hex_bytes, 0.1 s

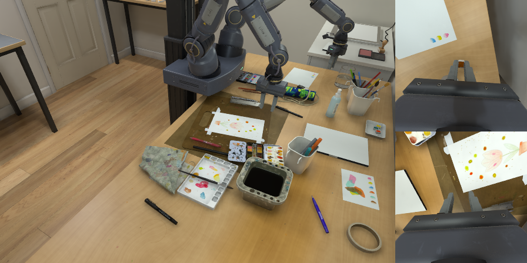R 295 598 902, 0 100 0, -87 0 50, 36. L 767 634 1379, -2 100 -3, 84 3 54, 14. Base. Camera 1438, 0 63 78, 100 -1 0

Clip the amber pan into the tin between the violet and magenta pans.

800800800800800800AC38A76FA7EC8267F778BEB0800800800
